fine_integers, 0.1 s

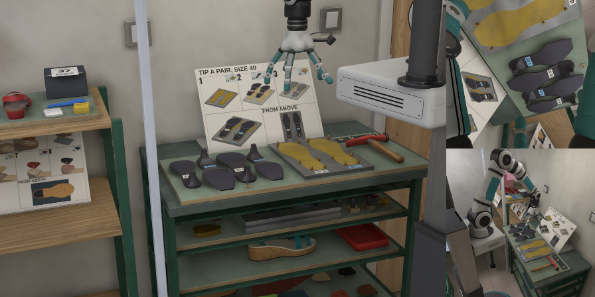R 532 54 273, 0 0 -100, 1 100 0, 158, tips 0 -88 147, 110 -36 132, 51 71 147, -51 71 147, -110 -36 132. Base. Camera -843 1060 665, 83 -45 -34, -49 -87 -3
53202,5419,27329,-82,-31395,36,15810,0,-8791,14680,11028,-3593,13156,5136,7082,14692,-5136,7081,14693,-11026,-3592,13158,0,0,0

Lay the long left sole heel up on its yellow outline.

53925,8459,25132,-630,-31377,46,14219,0,-7791,14680,11260,-3678,12917,4636,6282,14692,-4636,6281,14693,-11260,-3677,12917,3,-2,0
